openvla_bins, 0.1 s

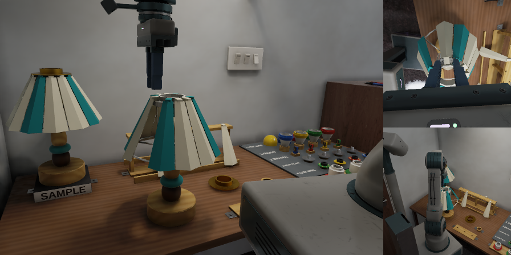R -79 -94 558, -4 97 26, -41 -25 87, 22. Base. Camera 1157, 2 -96 -26

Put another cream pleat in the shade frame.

132 122 134 128 136 131 51 128 128 128
